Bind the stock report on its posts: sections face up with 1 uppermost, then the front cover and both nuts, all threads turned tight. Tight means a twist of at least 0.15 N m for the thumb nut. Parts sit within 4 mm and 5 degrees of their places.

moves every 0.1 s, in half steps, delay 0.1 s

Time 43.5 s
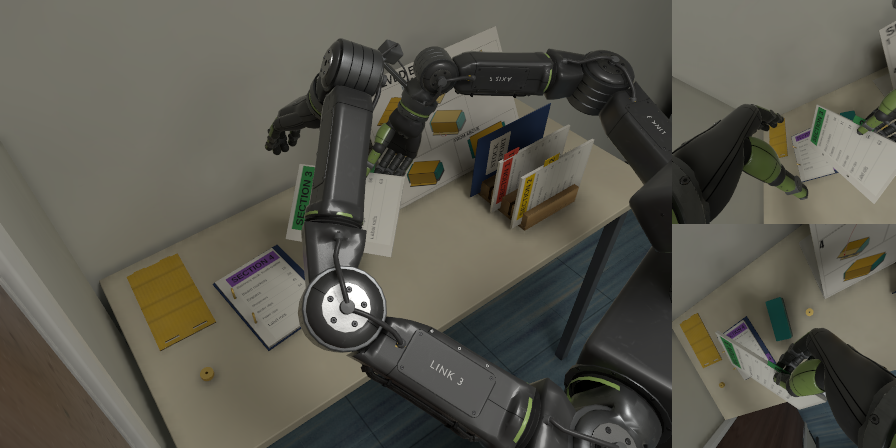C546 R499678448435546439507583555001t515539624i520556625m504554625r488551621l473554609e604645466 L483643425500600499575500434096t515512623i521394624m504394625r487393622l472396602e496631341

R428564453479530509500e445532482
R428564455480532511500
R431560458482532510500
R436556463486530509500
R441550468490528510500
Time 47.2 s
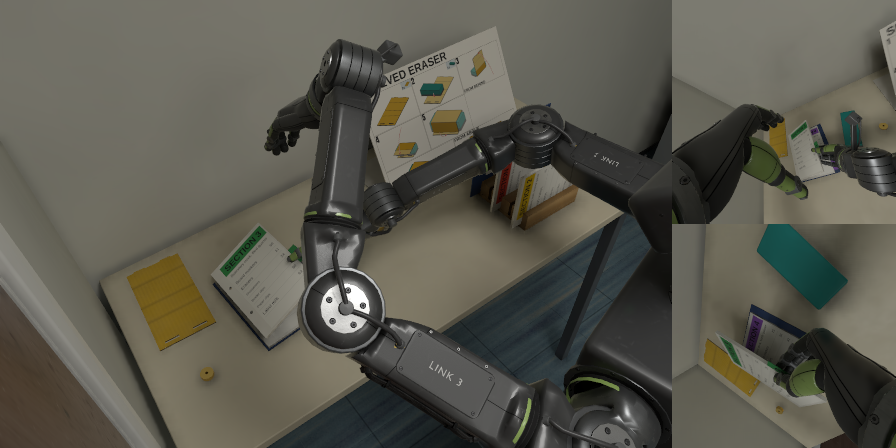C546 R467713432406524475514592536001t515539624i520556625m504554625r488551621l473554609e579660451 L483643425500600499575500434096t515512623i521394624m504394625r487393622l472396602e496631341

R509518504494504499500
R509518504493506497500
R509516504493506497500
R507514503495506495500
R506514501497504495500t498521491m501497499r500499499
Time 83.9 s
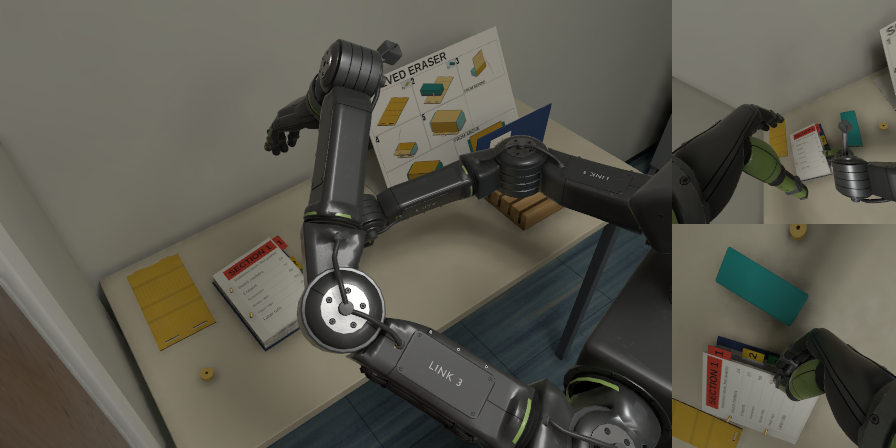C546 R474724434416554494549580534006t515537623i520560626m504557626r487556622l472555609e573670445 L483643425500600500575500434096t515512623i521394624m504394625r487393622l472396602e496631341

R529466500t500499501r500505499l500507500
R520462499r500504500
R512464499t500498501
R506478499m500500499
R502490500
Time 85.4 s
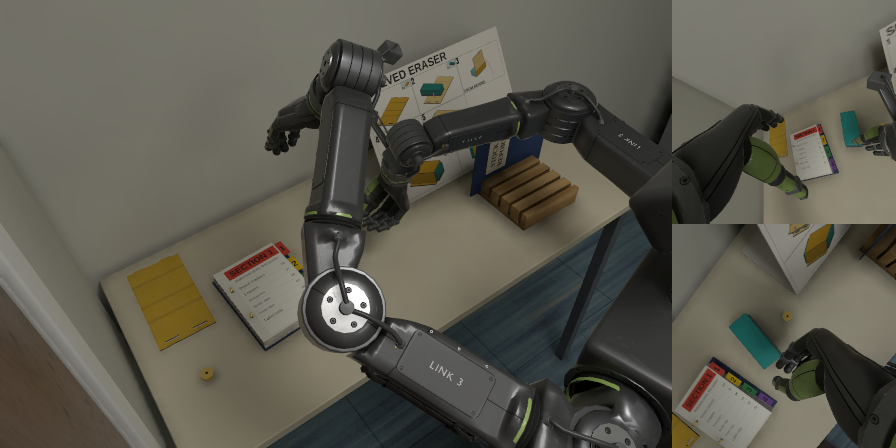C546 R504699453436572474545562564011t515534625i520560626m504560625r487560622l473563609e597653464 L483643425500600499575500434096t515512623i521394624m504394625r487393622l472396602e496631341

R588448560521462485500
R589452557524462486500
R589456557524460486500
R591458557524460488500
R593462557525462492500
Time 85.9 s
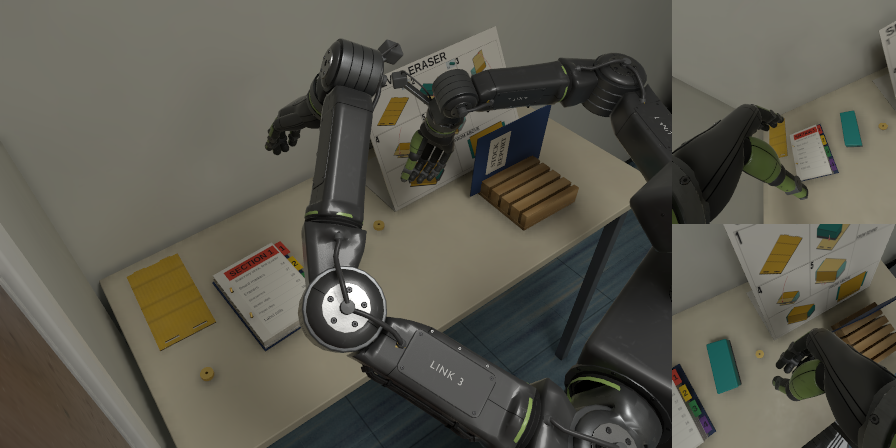C546 R529687470457585471523541588011t515534625i520560626m504560625r487560622l473563609e619647471 L483643425500600499575500434096t515512623i521394624m504394625r487393622l472396602e496631341

R593464557525462494500
R594466558525462494500e604498505
R595468556526462496500
R595474556527460500500
R595478556527460502500
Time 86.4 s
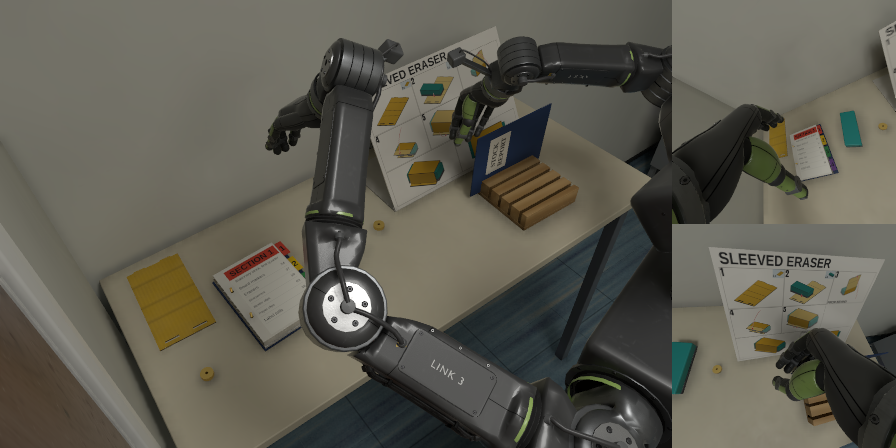C546 R556680486469593480490518598011t515534625i520560626m504560625r487560622l473563609e649648472 L484643425500600499575500434096t515512623i521394624m504394625r487393622l472396602e496631341

R595482558528462504500
R595484556526464506500
R588488554524466507500
R580492551522468507500
R570496547518470508500
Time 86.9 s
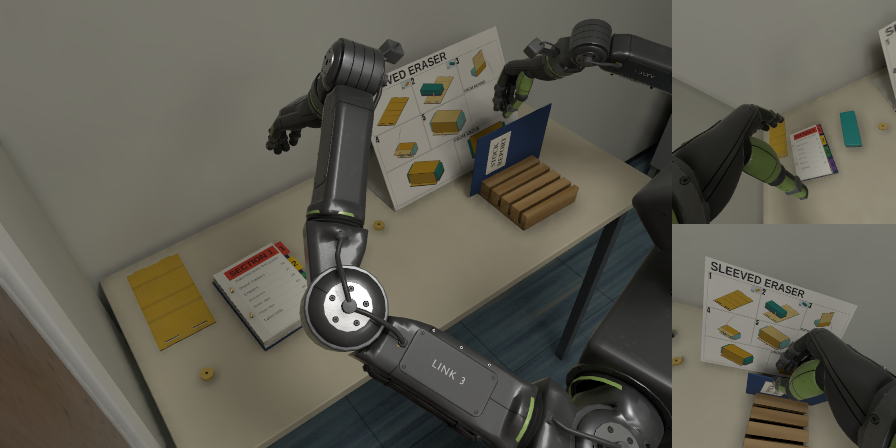C546 R581677503468594491458494591011t515534625i520560626m504560625r487560622l473563609e676658463 L484643425500600499575500434096t515512623i521394624m504394625r487393622l472396602e496631341

R563500543516474509500
R553504535514478509500
R544510529512482507500
R527522518507488504500
R514526507
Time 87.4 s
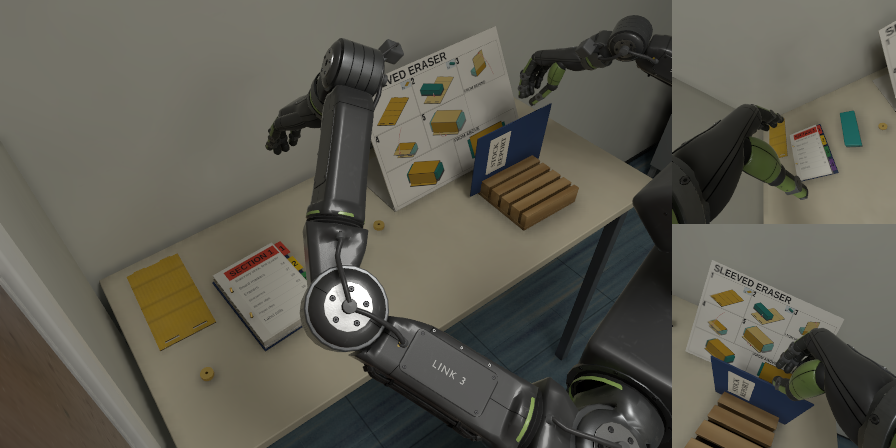C546 R594680512463593495443481580011t515534625i520560626m504560625r487560622l473563609e686663456 L484643425500600499575500434096t515512623i521394624m504394625r487393622l472396602e496631341

R504516499502498500500
hold
R499498496
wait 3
R499498496
R497498495
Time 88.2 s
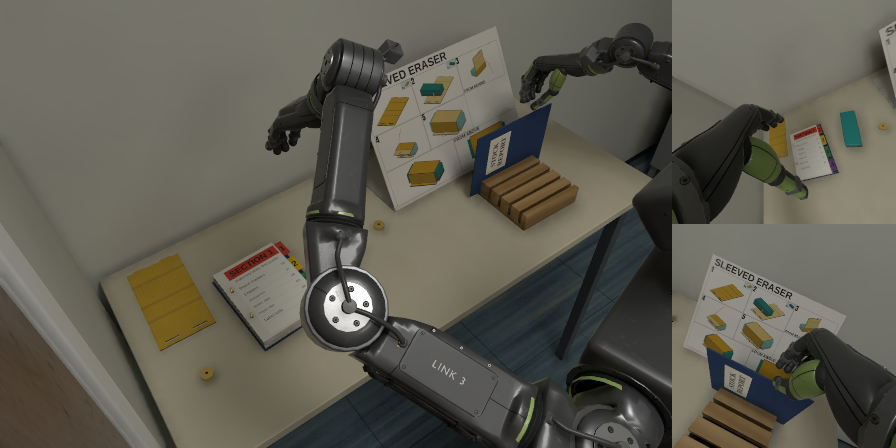C546 R594682513463593496442481579011t515534625i520560626m504560625r487560622l473563609e687664455 L484643425500600499575500434096t515512623i521394624m504394625r487393622l472396602e496631341

hold
R499496496
hold
hold
R501508498
R503520497500502500500
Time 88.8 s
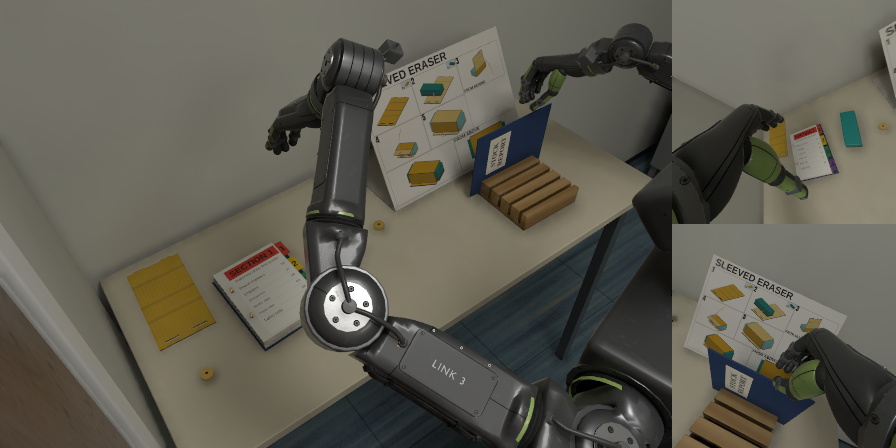C546 R594682512463593496442480579011t515534625i520560626m504560625r487560622l473563609e687664455 L484643425500600499575500434096t515512623i521394624m504394625r487393622l472396602e496631341

R501528498
R501528498
R501526496
R501524496
R500520498
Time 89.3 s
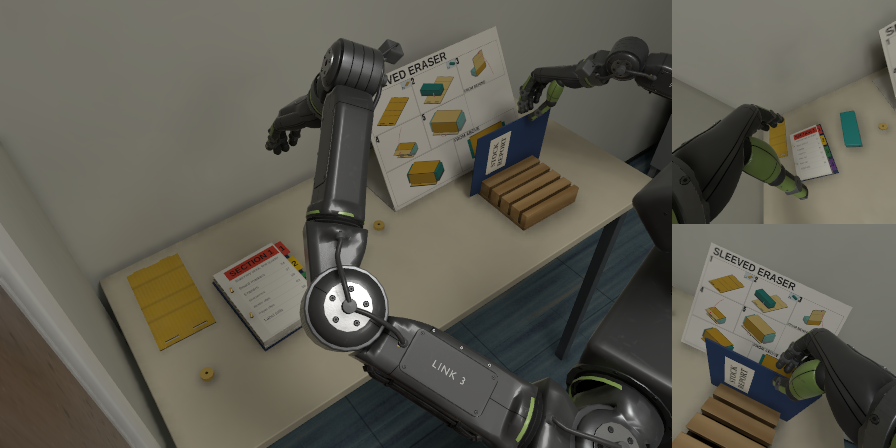C546 R594691512463593496442481579011t515534625i520560626m504560625r487560622l473563609e689664454 L484643425500600499575500434096t515512623i521394624m504394625r487393622l472396602e496631341

R500516498
hold
hold
hold
R501498498t500506500i501494500m500495500r500494500l500496500
hold
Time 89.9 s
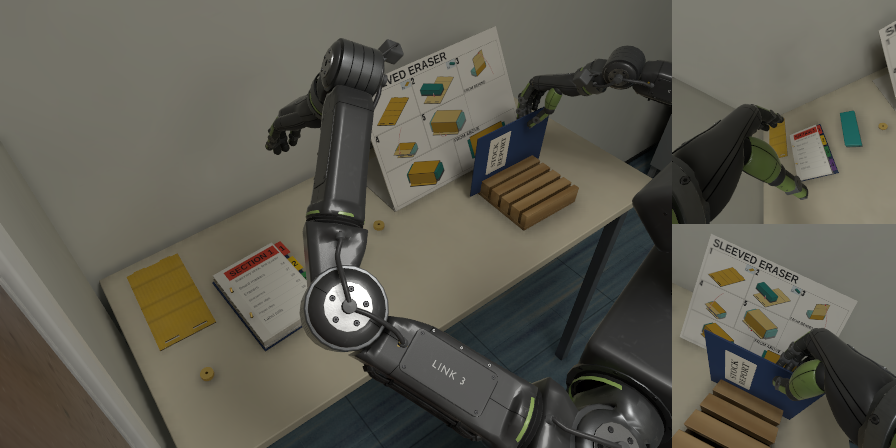C546 R594694512463593496442481579011t515534625i520559626m504560625r487560622l473563609e689664454 L484643425500600499575500434096t515512623i521394624m504394625r487393622l472396602e496631341

Rt500506500i500493499m500495500r500494500l500496500
Rt500505500i500497499m500495500r500495500l500496500
R499496496t500500499m500495500l500496500
Rt501510497i499493498m500499499r500495499l500492500
Rt502518493i499489496m501498498
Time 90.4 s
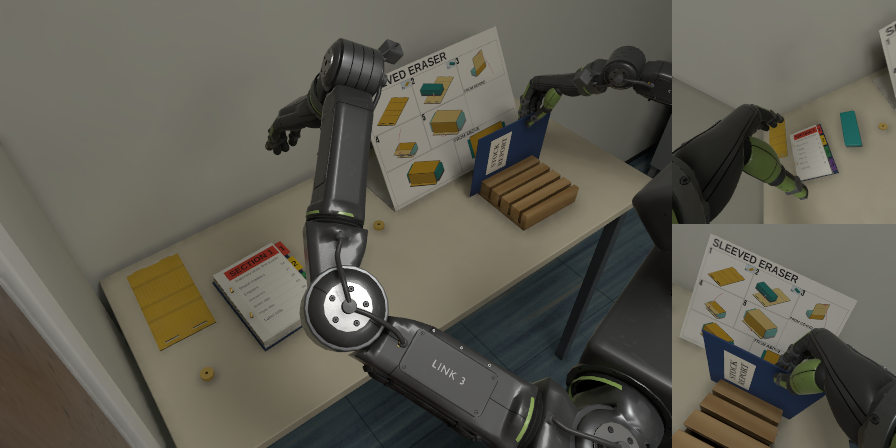C546 R594694513463593496442481579000t515538625i521555626m504553626r487552622l472556609e689664454 L484643425500600499575500434096t515512623i521394624m504394625r487393622l472396602e496631341

Rt503525490i499486495m501497497r501496498
Rt503523490i499486494m501496497r501496498
Rt503523490m500495498
Rt502523490
R500492498
R500486498
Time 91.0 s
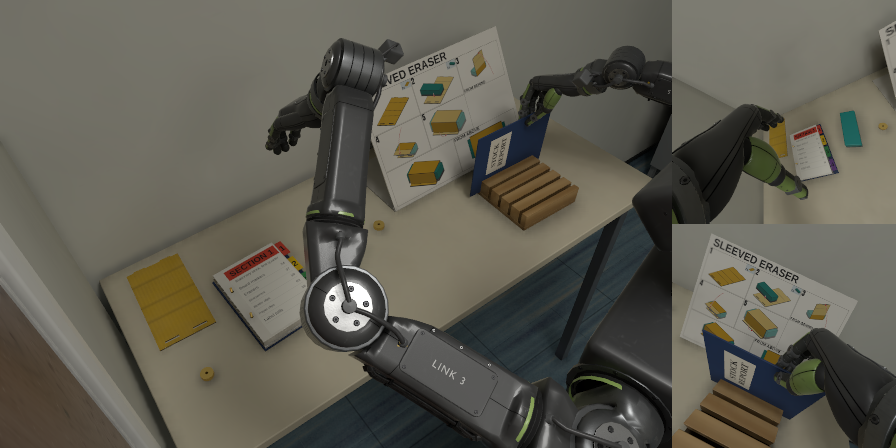C546 R594694512463593496442481579000t515541624i521554626m504553625r487551622l472551609e689664454 L484643425500600499575500434096t515512623i521394624m504394625r487393622l472396602e496631341

R501474498
R501466496
R499458496
R499452496
R495448495500502500500
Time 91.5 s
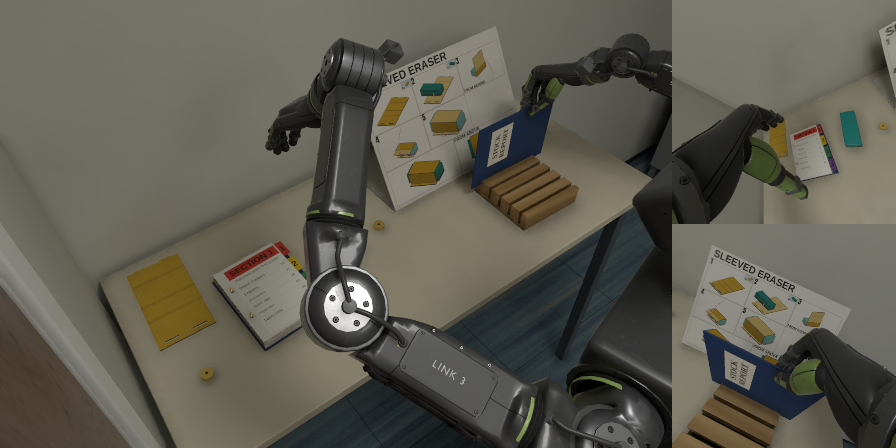C546 R594685512463593496442481579000t515541624i521554626m504553625r487551622l472551609e688664455 L484643425500600499575500434096t515512623i521394624m504394625r487393622l472396602e496631341

R487446489496504499500
R467450475491510496500
R443458458484518491500
R426468445477522489500e434466542
R417474441473524490500e424456542
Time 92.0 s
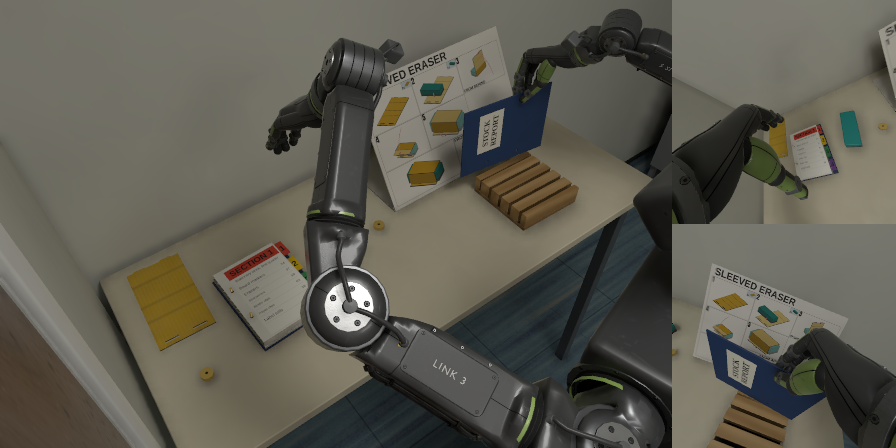C546 R583674504467594489452494587000t515541624i521554626m504553625r487550622l472550609e677659463 L484643425500600499575500434096t515512623i521394624m504394625r487393622l472396602e496631341

R414476440473526492500
R414482438472528494500
R414484438470528497500
R414490440469528497500
R412496440469526499500
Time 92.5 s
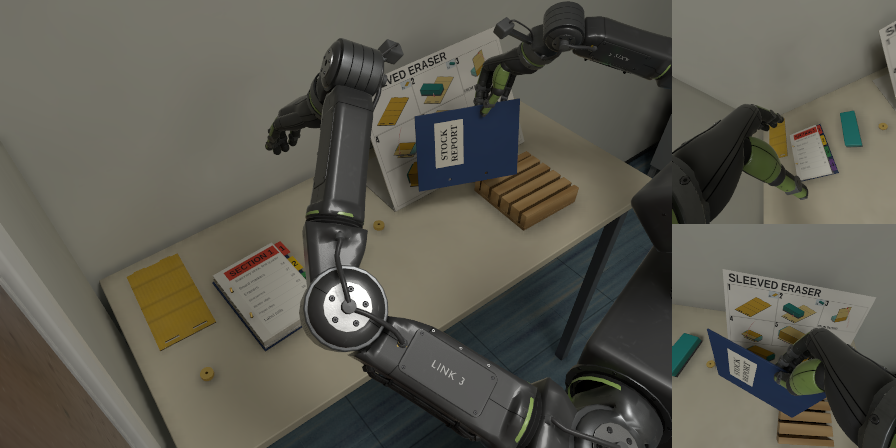C546 R562669489468591473473518595000t515541624i521554626m504552625r487550621l472550609e658649470 L484643425500600499575500434096t515512623i521394624m504394625r487393622l472396602e496631341

R412502440471526500500e414470508
R412506440470528503500e418476502
R414510440471528507500
R415516442471528507500
R415518442471528509500i498485494m500497498r500498499
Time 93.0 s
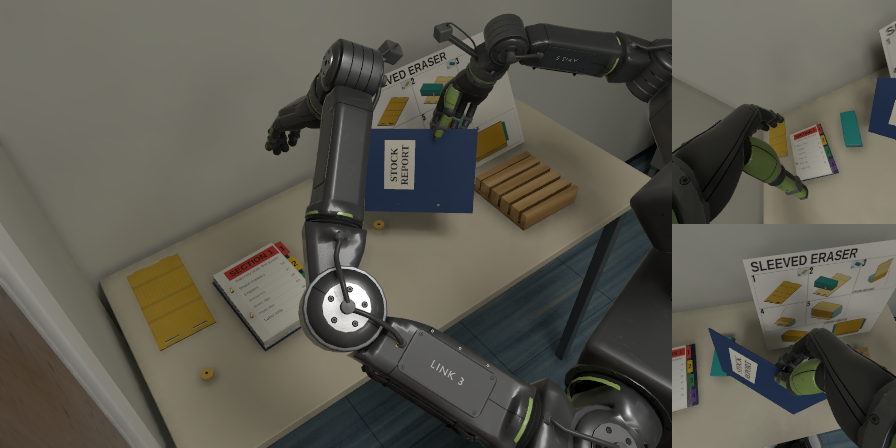C546 R534672472455579458498547588000t515541624i521554626m504552625r487550621l472550609e630643472 L484643425500600499575500434096t515512623i521394624m504394625r487393622l472396602e496631341

R415522442472528511500
R417526443472528513500
R418530445475528514500
R418534445475526514500e438516488
R419538445475526516500
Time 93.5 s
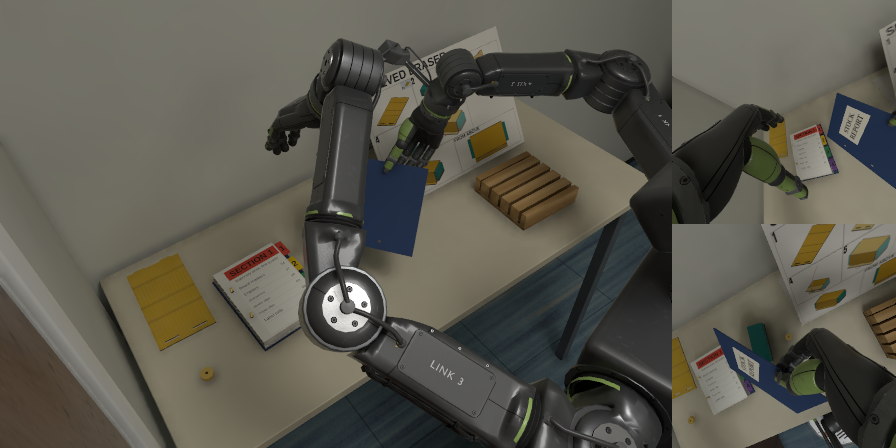C546 R510680456436561453513568572000t515541624i519554626m504552624r487549621l472550609e612646469 L483643425500600499575500434096t515512623i521394624m504394625r487393622l472396602e496631341

R420540447477528518500t502523490i500484493r501500500
R420542449478528519500
R423546450480528519500
R426546454482526519500
R430544457484524520500
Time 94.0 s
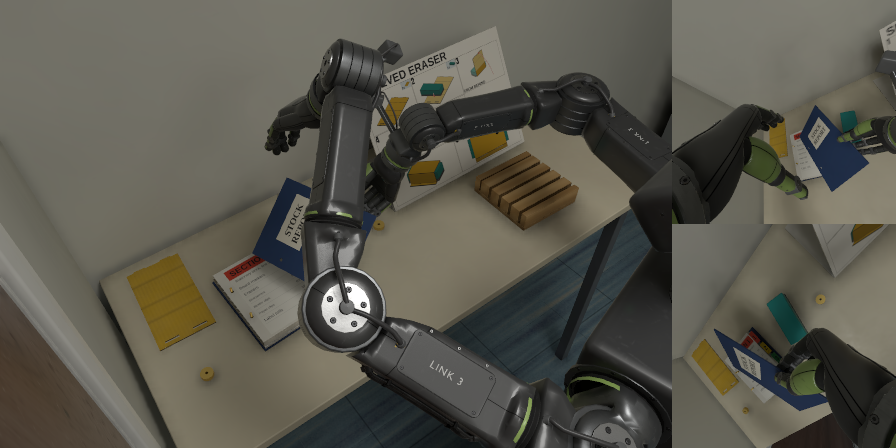C546 R487691443417540462516583553000t514541624i518554626m504553624r488550621l472550609e596655464 L483643425500600499575500434096t515512623i521394624m504394625r487393622l472396602e496631341

R440540461486522520500
R447538465488520517500
R454532472489516515500
R462528476493514512500
R472526484494512510500
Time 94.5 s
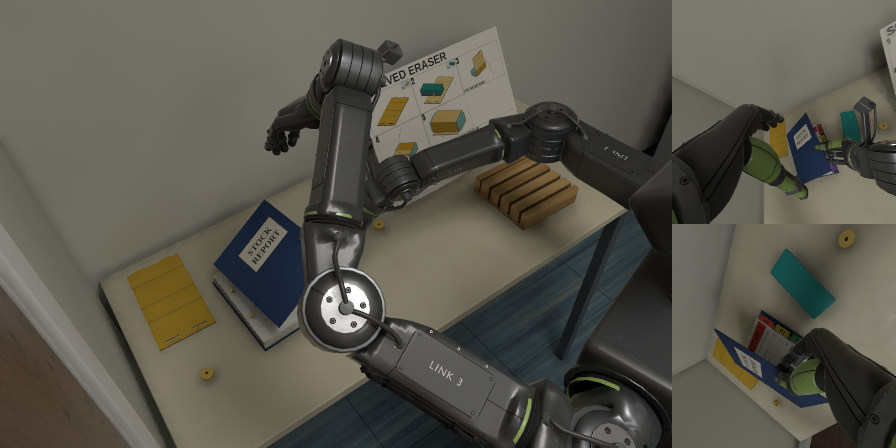C546 R472701434406523473511591541000t514541624i518554626m504553624r488550621l472550609e585664457 L483643425500600499575500434096t515512623i521394624m504394625r487393622l472396602e496631341

R483526490497508507500
R494520493m501498500
hold
R502498500499500502500
Rm500497499r499500500
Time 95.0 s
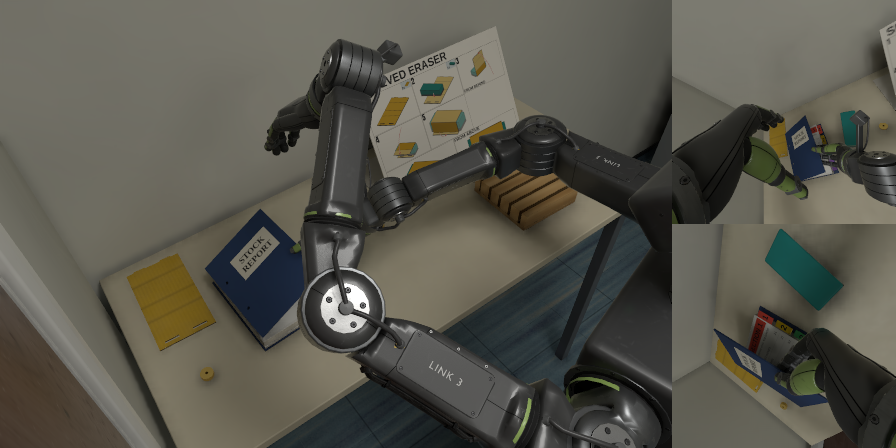C546 R469706433405520477510592539000t514541624i518554626m504553625r488550621l472550609e583667455 L483643425500600499575500434096t515512623i521394624m504394625r487393622l472396602e496631341

hold
R502500501500502498500
R502508501497504497500
R502512501495504497500
R504512499
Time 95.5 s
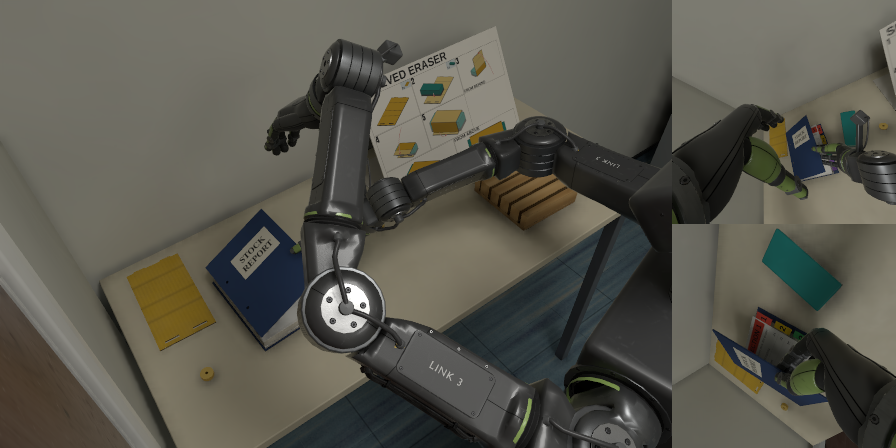C546 R469708433405521478512592536000t514541624i518554626m504553625r487551622l472550609e582668455 L483643425500600499575500434096t515512623i521394624m504394625r487393622l472396602e496631341

R504506499498502500500
hold
hold
hold
hold
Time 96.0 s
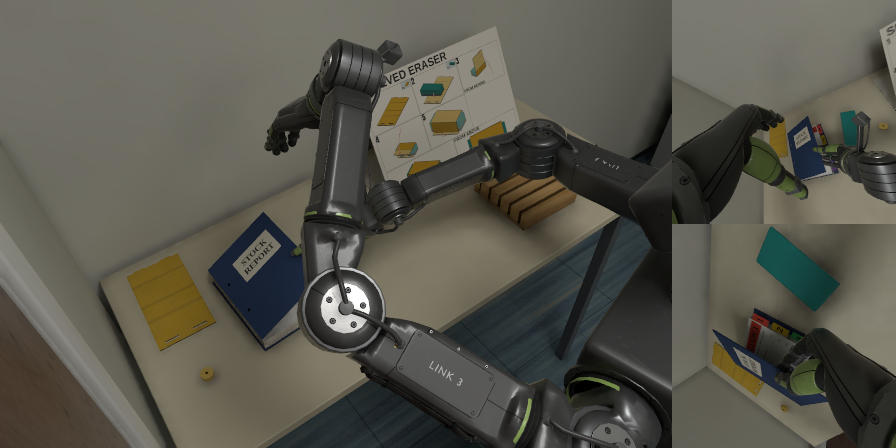C546 R469709433405521479513593536000t514541624i518554626m504553625r487551622l472550609e582669455 L483643425500600499575500434096t515512623i521394624m504394625r487393622l472396602e496631341

hold
R504498501
R505498503
hold
hold
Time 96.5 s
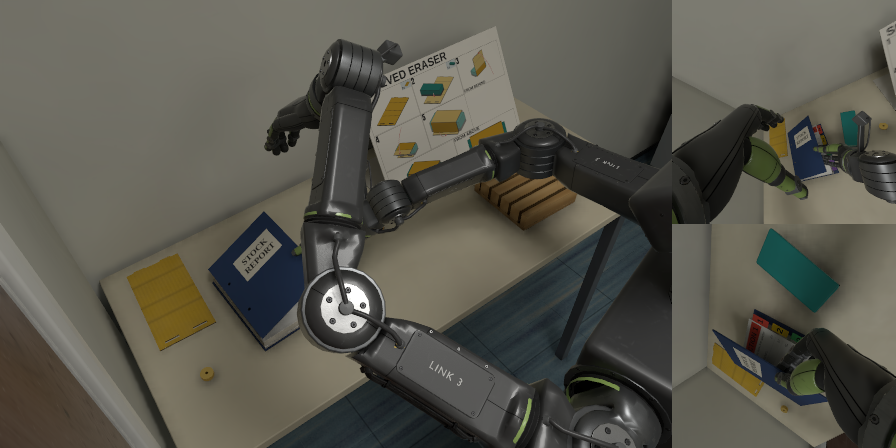C546 R469709434405521479513593536000t514541624i518554626m504553625r487551622l472550609e583669455 L483643425500600499575500434096t515512623i521394624m504394625r487393622l472396602e496631341

hold
R501500498498500500500
R501506496496500499500
R501510498
R502512500498502499500
R505516503496504499500
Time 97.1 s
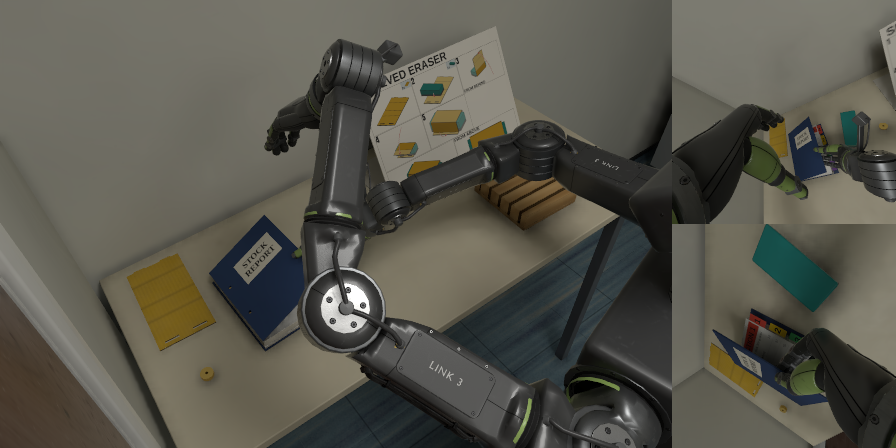C546 R469711434405522478514593534000t514541624i518554626m504553625r487551622l472550609e582670454 L483643425500600499575500434096t515512623i521394624m504394625r487393622l472396602e496631341

R509518504494504499500
R512520506493504497500
R511522504493506496500
R509520504495506495500
R507518503496506493500
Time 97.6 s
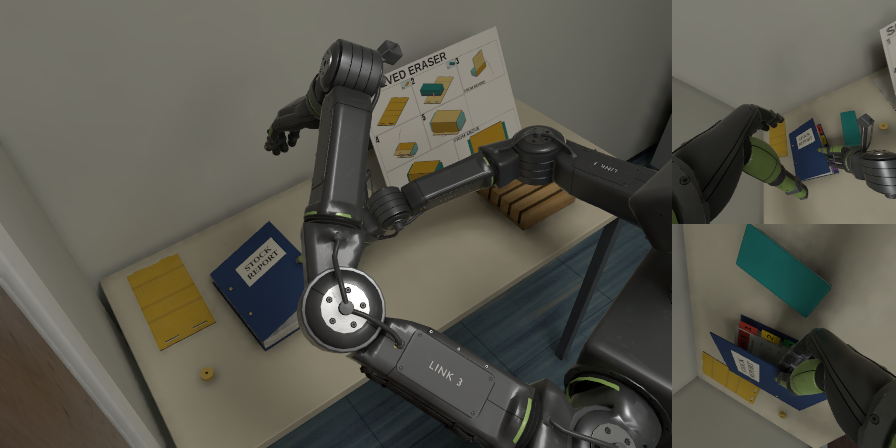C546 R470717435405523481517594528000t513541624i518554626m504553625r487551622l472550609e583673455 L483643425500600499575500434096t515512623i521394624m504394625r487393622l472396602e496631341

R504516501497504488500e485492489
R504512499501504485500e482490486
R502506500e487496489
R502500500
hold
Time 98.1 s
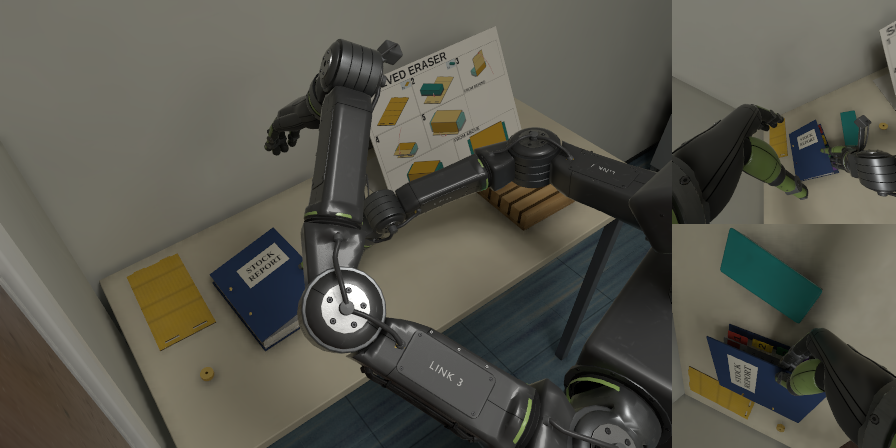C546 R471721435406531484527593526000t513541624i518554626m504553625r487551622l472551609e581672453 L483643425500600500575500434096t515512623i521394624m504394625r487393622l472396602e496631341

hold
R502502500499504488500
R502506500501506477500
R500506500502506475500
R500508500502506475500
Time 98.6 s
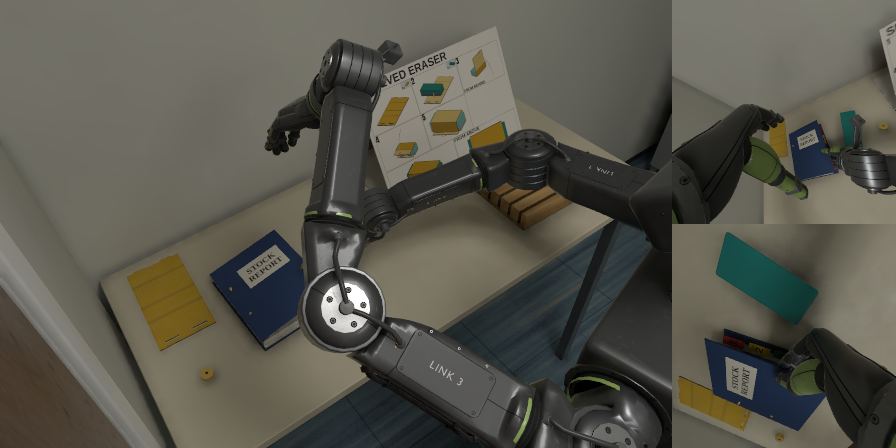C546 R471723435411543487539588526000t513541624i518554626m504553625r487552622l472552610e576671449 L483643425500600499575500434096t515512623i521394624m504394625r487393622l472396602e496631341

R501504498501506477500
R501502498501506479500t503517493i502486495m500497498r500499500
R500502500t501506498i501496498m500499499l500498500
R502502500501502494500t500499500i499501500m500501500r500501500l500499500
R502500501t499498500i498503500m500504501r500504500l499502500
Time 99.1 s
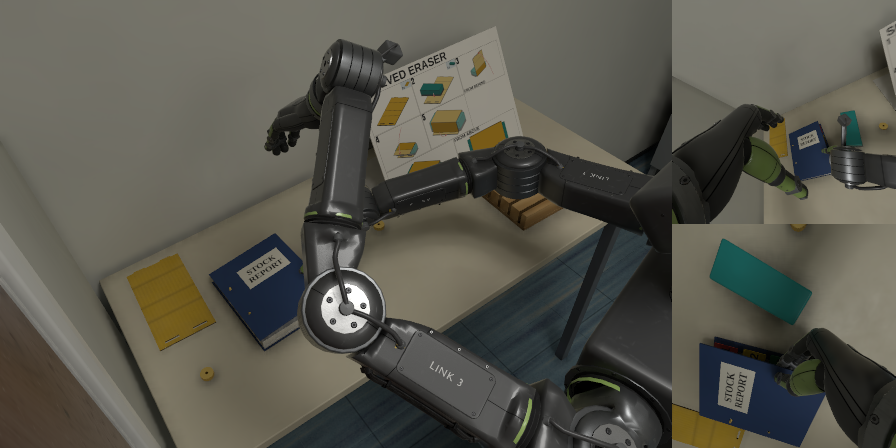C546 R471725435417555491552582526001t514539624i519556626m504554625r486552622l471555611e571669442 L483643425500600500575500434096t515512623i521394624m504394625r487393622l472396602e496631341

Rt500496500i499504500m500506500r500506500l500503499
Rt501496500i501504499r500507500l501508499
Rt501496500i502502499m500502500r501505500l501507499
Rt501498500i503500500l501505499
R504498501t501500500r501503500l501502499
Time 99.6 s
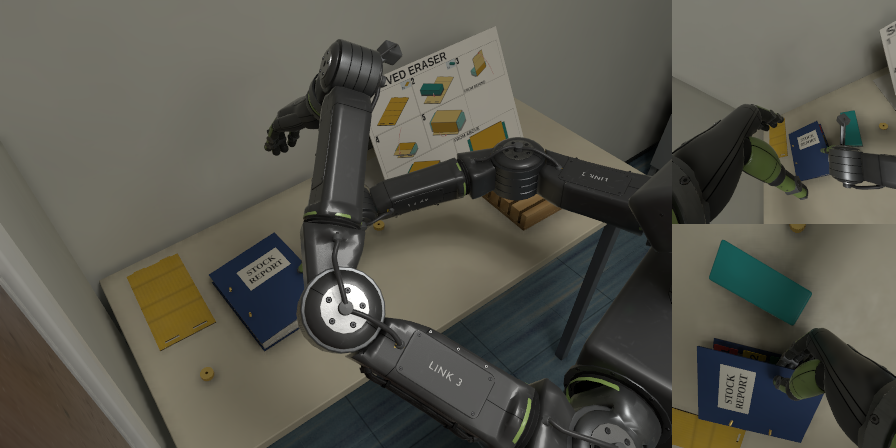C546 R471725435418556491553581525010t514534624i520560625m504559625r487558622l472563609e571669442 L483643425500600499575500434096t515512623i521394624m504394625r487393622l472396602e496631341

R509498504l500499500
R516498509r500502500
R526498506i500499499r499500500
R534496504i500499499r500499500l500499500
R537492502r500499500
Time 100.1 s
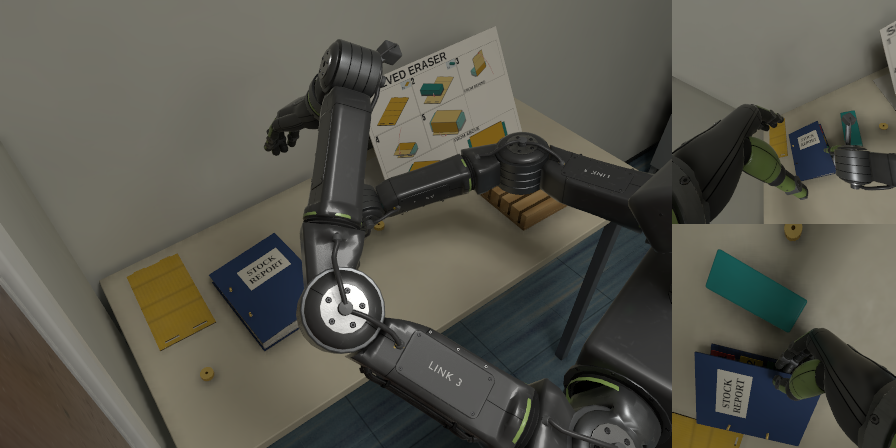C546 R475725437418556491553581525009t515535624i521559625m504559626r487561622l472562609e573669445 L483643425500600500575500434096t515512623i521394624m504394625r487393622l472396602e496631341

R539488499
R534478498
R529466500
R520462499
R513464501
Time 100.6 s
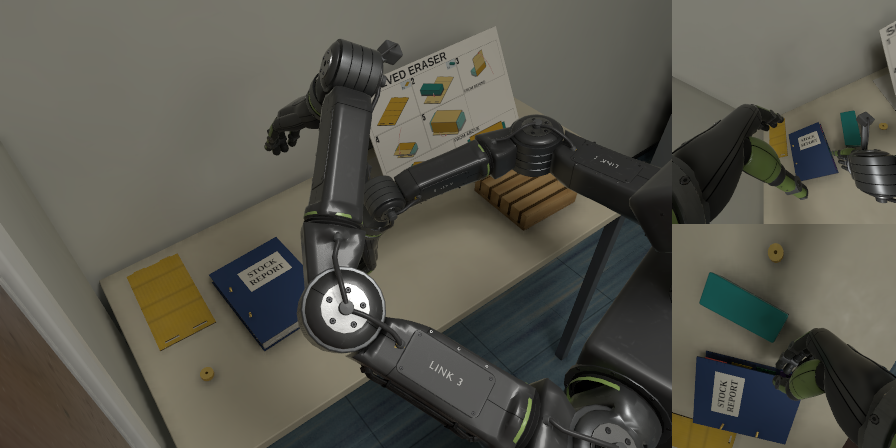C546 R484719437418556491552581525009t515535624i521559625m504559626r488560622l473562609e581664454 L483643425500600500575500434096t515512623i521394624m504394625r487393622l472396602e496631341

R506476499
hold
R502498500
hold
R502494500 L504494499
R496478491 L504470499
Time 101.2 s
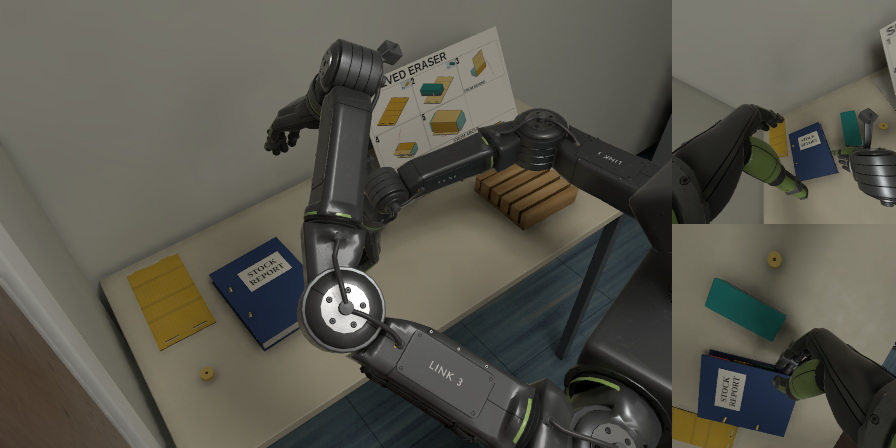C546 R485716437418556491553581525009t515535624i521559625m504559626r488560622l473562609e581663454 L483643425500600499575500434096t515512623i521394624m504394625r487393622l472396602e496631341

R488458482 L504444499
R482444475 L504430499
R477438470 L504426499
R472436466 L503432497
R471440464 L503440497
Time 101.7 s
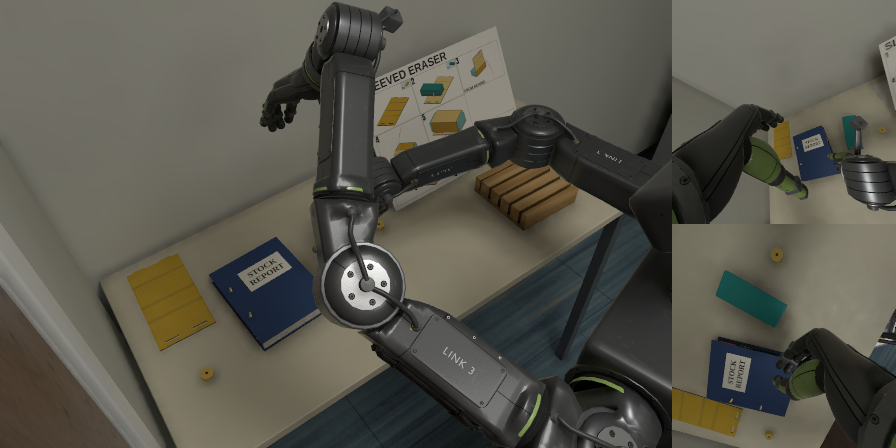C546 R480705432418556491553581525009t515535624i521559625m504559626r488560622l473562609e577658450 L483629425500600499575500434096t515512623i521394624m504394625r487393622l472396602e502623345

R469448464 L502452500
R472458466 L502464500
R474470467 L502480500
R476478469 L504492499
R479488472
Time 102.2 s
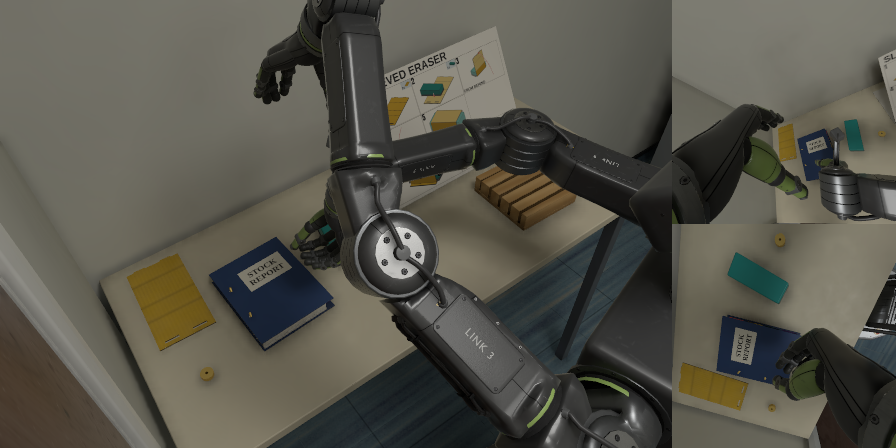C546 R472693423418556491553581525009t515535624i521559625m504559626r488560622l473562609e569652438 L483618425500600499575500434096t515512623i521394624m504394625r487393622l472396602e510616349

R485492479
R493494489
hold
hold
hold
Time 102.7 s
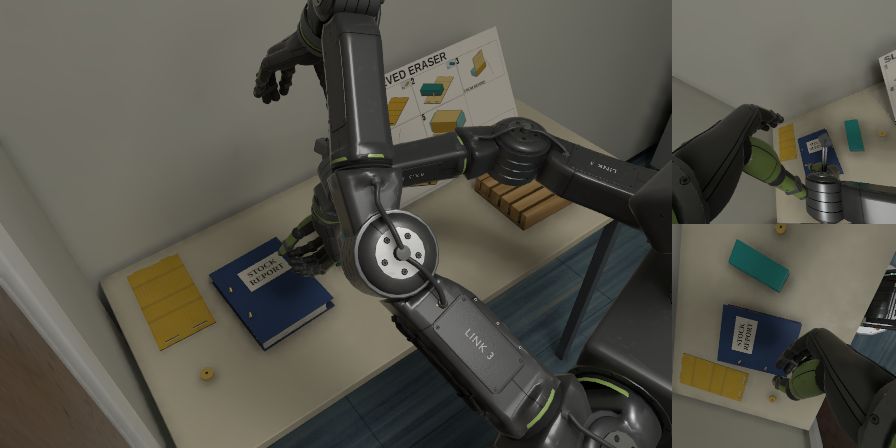C546 R468691418418556491553581525009t515535624i521559625m504559626r488560622l473562609e566651432 L483618425500600499575500434096t515512623i521394624m504394625r487393622l472396602e510616349

hold
L504498501
L507498503
hold
hold
hold
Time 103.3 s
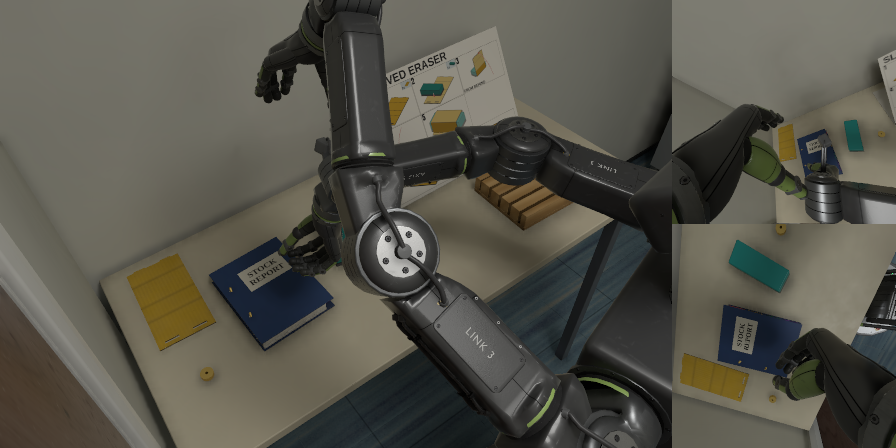C546 R468691418418556491553581525009t515535624i521559625m504559626r488560622l473562609e566651432 L484618425500600499575500434096t515512623i521394624m504394625r487393622l472396602e510616349

R502498500 B502501503
B511505513
B523512528
B534518542
B541523552
